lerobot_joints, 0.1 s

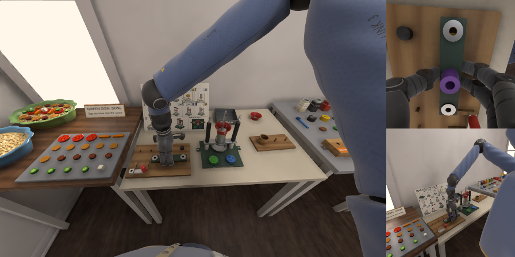R joints 122 -3 -116 120 -51 15 20, 499 182 48, 0 0 -100, -98 -19 0, 30, tips 0 -27 176, 15 25 178, -15 26 178. Torso joints 544. Head 8 42. Camera 139 10 587, 74 10 -67, 14 -99 0
{"j1.pos": 122.1, "j2.pos": -3.2, "j3.pos": -115.8, "j4.pos": 120.0, "j5.pos": -51.0, "j6.pos": 14.7, "j7.pos": 20.4, "grip.pos": 20, "thumb_x.pos": 0.0, "thumb_y.pos": -27.1, "thumb_z.pos": 176.3, "index_x.pos": 15.2, "index_y.pos": 25.4, "index_z.pos": 178.0, "middle_x.pos": -15.2, "middle_y.pos": 25.8, "middle_z.pos": 177.7, "t1.pos": 544.5, "pan.pos": 7.9, "tilt.pos": 41.8}

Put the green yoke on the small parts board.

{"j1.pos": 122.0, "j2.pos": -3.2, "j3.pos": -115.9, "j4.pos": 120.1, "j5.pos": -50.9, "j6.pos": 14.5, "j7.pos": 20.4, "grip.pos": 11, "thumb_x.pos": 0.0, "thumb_y.pos": -28.1, "thumb_z.pos": 176.3, "index_x.pos": 15.2, "index_y.pos": 26.4, "index_z.pos": 178.0, "middle_x.pos": -15.2, "middle_y.pos": 26.8, "middle_z.pos": 177.7, "t1.pos": 543.9, "pan.pos": 7.9, "tilt.pos": 41.8}
